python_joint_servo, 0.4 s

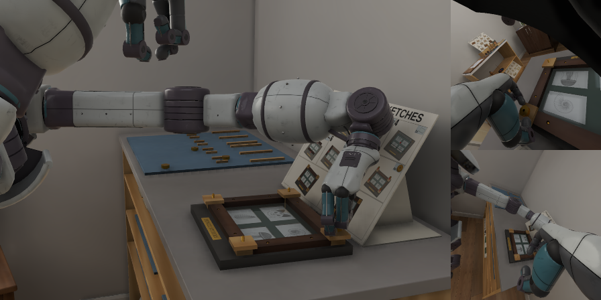R joints 140 98 -44 120 132 -103 -4, 342 -444 384, 0 0 -100, 71 71 0, 16, tips 24 32 133, 26 84 135, 8 55 93. L joints 125 -18 -82 37 120 -91 -84, 716 -373 43, -1 -1 -100, 78 63 -2, 18, tips 24 -30 133, 25 -84 135, 9 -53 87. Torso joints 281. Base. Camera 167 -1109 427, 38 89 -24, 92 -39 0
right.servo_j([2.446, 1.711, -0.770, 2.090, 2.305, -1.799, -0.064])
right.gripper.move(0.016)
right.move_thumb(0.024, 0.032, 0.133)
right.move_index(0.026, 0.084, 0.135)
right.move_middle(0.008, 0.055, 0.093)
left.servo_j([2.181, -0.319, -1.425, 0.653, 2.098, -1.584, -1.461])
left.gripper.move(0.018)
left.move_thumb(0.024, -0.030, 0.133)
left.move_index(0.025, -0.084, 0.135)
left.move_middle(0.009, -0.053, 0.087)
torso.move(0.281)
base.move(0.000, 0.000, 0.000)

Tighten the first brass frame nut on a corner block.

right.servo_j([2.445, 1.714, -0.771, 2.092, 2.306, -1.798, -0.066])
right.move_middle(0.009, 0.055, 0.093)
left.servo_j([2.209, -0.129, -1.508, 1.016, 2.056, -1.201, -0.933])
left.gripper.move(0.016)
left.move_thumb(0.025, -0.032, 0.133)
left.move_middle(0.009, -0.054, 0.092)
